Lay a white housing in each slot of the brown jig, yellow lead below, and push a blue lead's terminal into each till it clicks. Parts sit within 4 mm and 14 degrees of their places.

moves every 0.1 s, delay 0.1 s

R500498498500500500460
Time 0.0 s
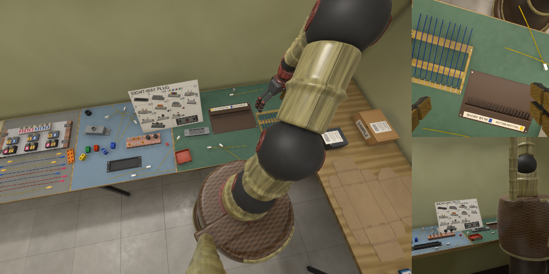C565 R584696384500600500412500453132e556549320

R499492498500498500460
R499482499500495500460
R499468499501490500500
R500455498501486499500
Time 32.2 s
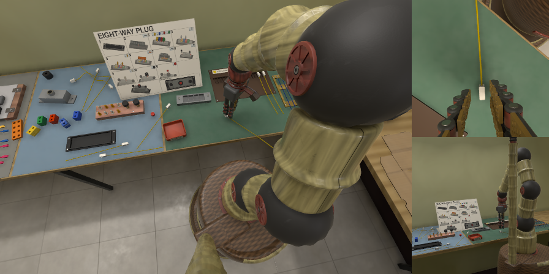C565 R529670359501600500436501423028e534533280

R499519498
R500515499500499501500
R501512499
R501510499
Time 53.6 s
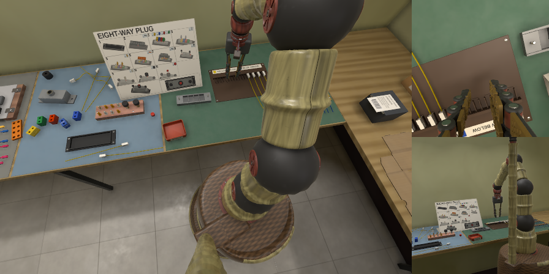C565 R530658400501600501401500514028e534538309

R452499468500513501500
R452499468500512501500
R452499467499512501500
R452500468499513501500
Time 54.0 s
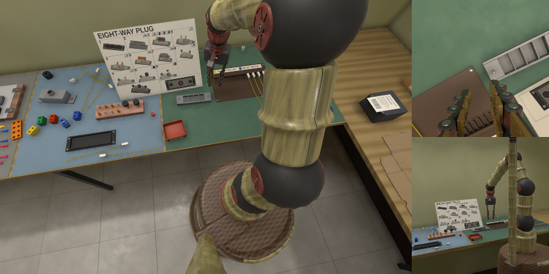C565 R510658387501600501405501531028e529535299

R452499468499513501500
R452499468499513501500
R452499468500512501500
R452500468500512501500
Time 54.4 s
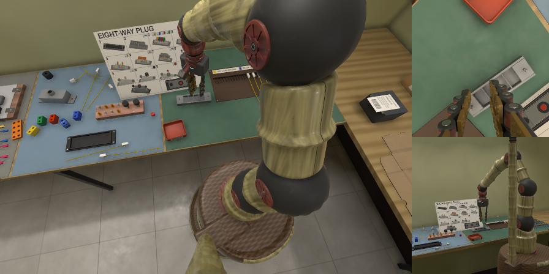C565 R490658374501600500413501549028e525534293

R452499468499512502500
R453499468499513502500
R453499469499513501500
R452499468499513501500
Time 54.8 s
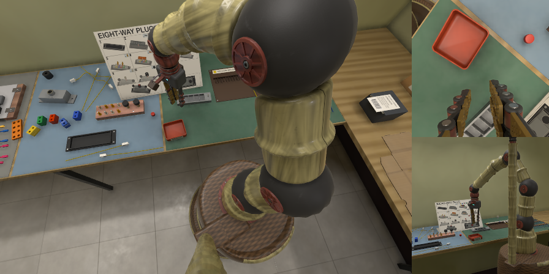C565 R470658362501600501423500564028e521533289

R452499468499512502500
R452499469500512502500
R453498469500513501500
R452499469499513501500
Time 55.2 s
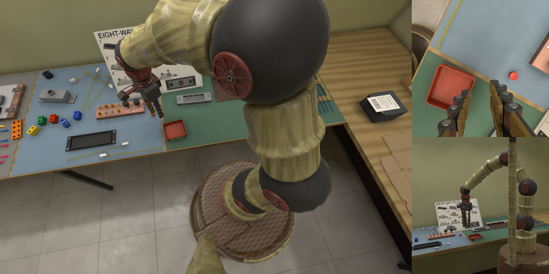C565 R450658349501600501435500576028e516534287

R452499468499513501500
R452499468499512501500
R453500468500512501500
R453503469500513501500
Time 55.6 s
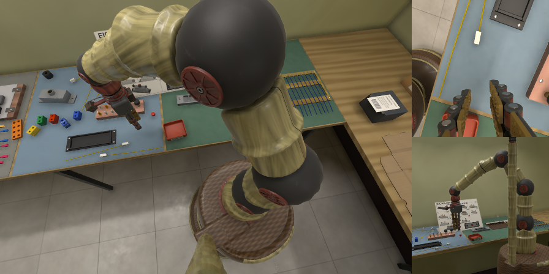C565 R430658336502600501450500587028e507536287

R457510472499514502500
R465521477499515502500
R477527484499513501500
R489525492500509501500
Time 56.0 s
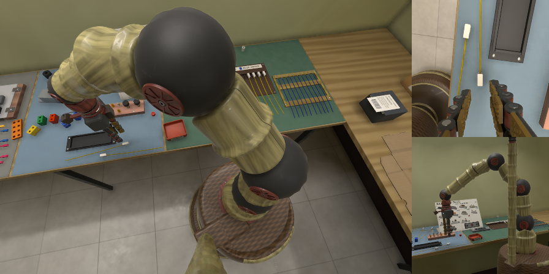C565 R414664326501600500469500595028e496540287

R496516498500505501500
R501506500
R501500500
hold
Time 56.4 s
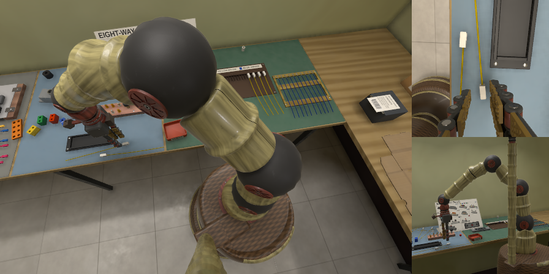C565 R412670325501600500475500597028e491543288

hold
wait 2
R502498501
hold
hold
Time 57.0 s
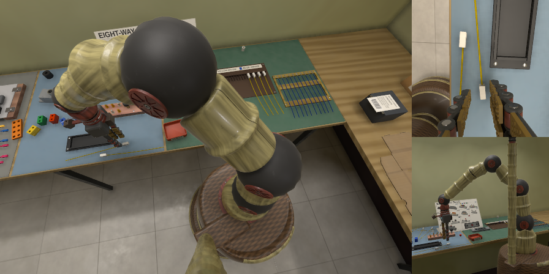C565 R412670325501600500475500597028e491542288

hold
R500507500500498501490
R500515501500496501500
R500518501
R500514501500498500500
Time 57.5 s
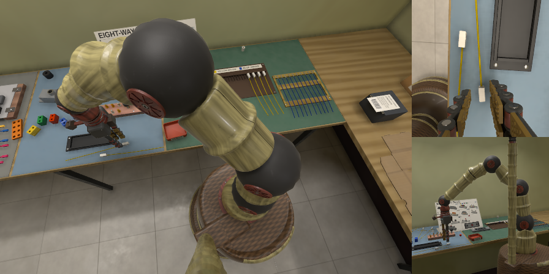C565 R412673326500600500472500596028e490544289

R501512500
R501510499
R501505499
hold
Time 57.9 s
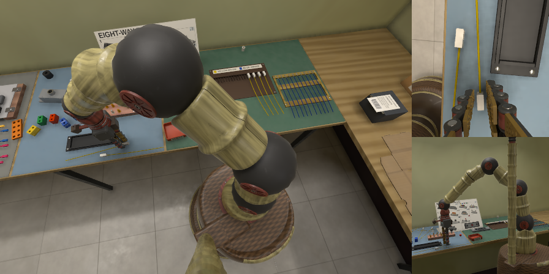C565 R412680326500600500470500595018e487546291

hold
R502498500500500500490
hold
hold
hold
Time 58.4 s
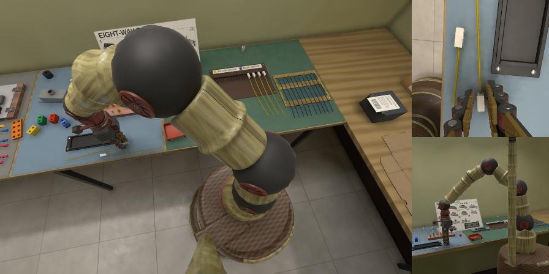C565 R412680326500600500470500595018e487546291

hold
hold
hold
hold
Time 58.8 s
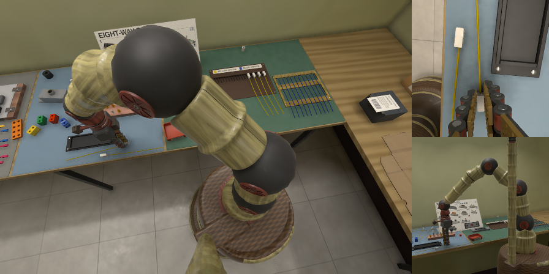C565 R412680326500600500470500595010e487546291

R501498499500500501497
hold
R501498500
hold
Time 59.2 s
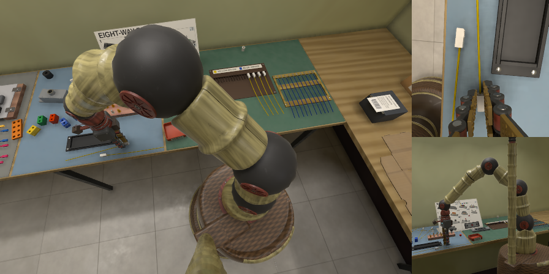C565 R412680326500600500470500595009e487546291

hold
hold
hold
R500489499
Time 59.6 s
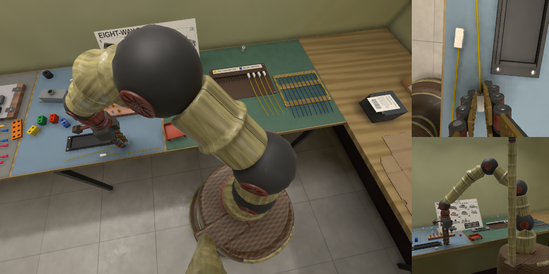C565 R412680326500600500470500595009e487546291

R499477499
R498462499500499500500
R497452498
R496445498500499500500
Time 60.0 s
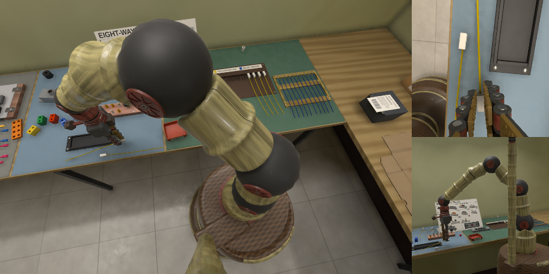C565 R411670325500600500470500595009e490543289

R498443499500498500500
R505444503500496500500
R515449509500494499500
R530464517500490499500
